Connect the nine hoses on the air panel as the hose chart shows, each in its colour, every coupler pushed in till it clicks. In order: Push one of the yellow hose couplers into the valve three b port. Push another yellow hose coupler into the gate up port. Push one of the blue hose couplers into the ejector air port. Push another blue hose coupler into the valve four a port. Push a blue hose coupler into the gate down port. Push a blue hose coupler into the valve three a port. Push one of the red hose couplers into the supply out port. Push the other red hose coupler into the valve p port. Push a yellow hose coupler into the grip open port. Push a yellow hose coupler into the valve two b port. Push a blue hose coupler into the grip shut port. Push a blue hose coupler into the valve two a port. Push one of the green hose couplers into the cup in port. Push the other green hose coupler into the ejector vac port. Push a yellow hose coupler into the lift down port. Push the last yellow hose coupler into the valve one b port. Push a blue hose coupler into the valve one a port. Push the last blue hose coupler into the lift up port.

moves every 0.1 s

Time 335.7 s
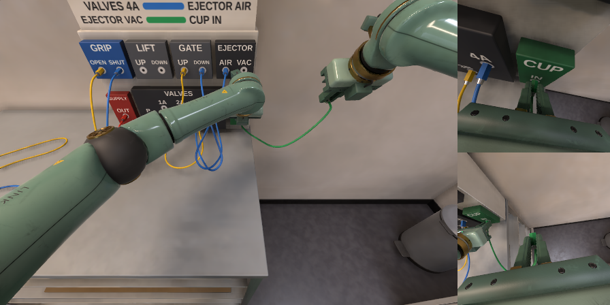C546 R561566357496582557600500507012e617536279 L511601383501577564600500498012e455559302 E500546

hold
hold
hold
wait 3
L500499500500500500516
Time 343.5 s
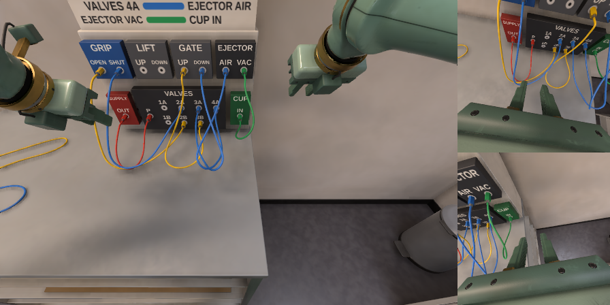C546 R542557347496579561600500506028e609527284 L434564332507582557599500488028e372550268 E500546

R539515464497498499500
R535513467497498500500
R529511472497498500500
R522508479
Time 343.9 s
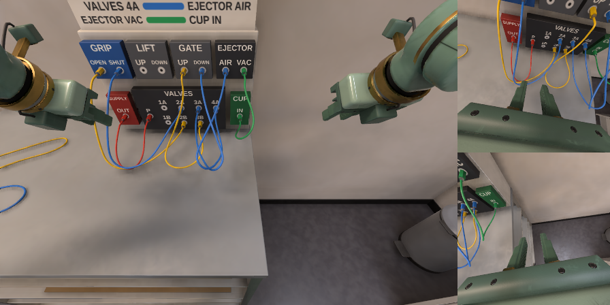C546 R556562334495581559600500508028e624532269 L434564332507582557599500488028e372550268 E500546

R512505488
hold
hold
hold
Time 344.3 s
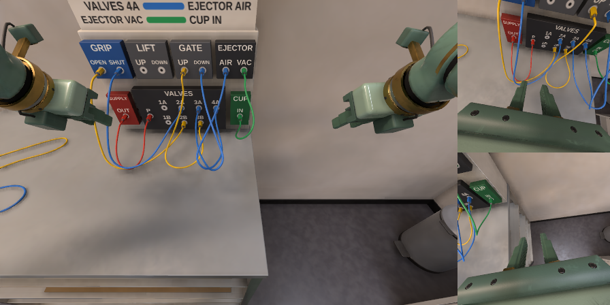C546 R560564330495582558600500509028e627533265 L434564332507582557599500488028e373550268 E500546

hold
hold
B500504502
B500515506
B501527510
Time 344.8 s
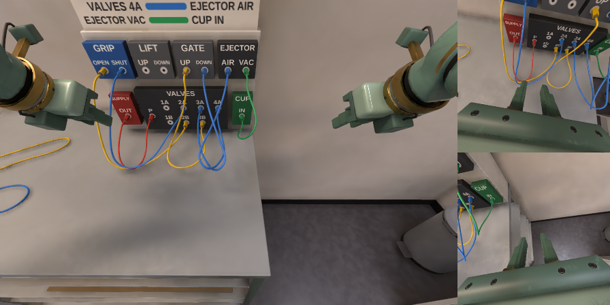C546 R560565330494582557600501509028e625533265 L433564332507582557599500488028e371550268 E500546

B501538515
L498500500500500500500 B501547518
B501551519
B501552520
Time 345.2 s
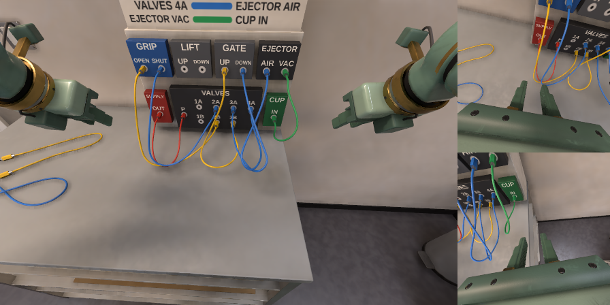C546 R560564330495582557600500509028e627533265 L434564332507582557599500488028e373550269 E500546

B501550520
B501544517
B501534513
B501522508
